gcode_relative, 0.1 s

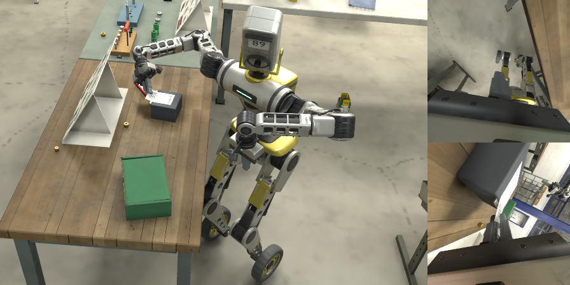R 209 -436 948, 46 81 -37, -36 55 75, 7. L 347 220 1051, -18 0 -98, -3 -100 1, 0. Base. Camera 1387 927 2199, -59 -49 -65, -68 73 7

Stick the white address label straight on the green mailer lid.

T1 G91 G1 X1.4 Y-2.9 Z9.8 A0.0 B0.0 C0.0 S0.0
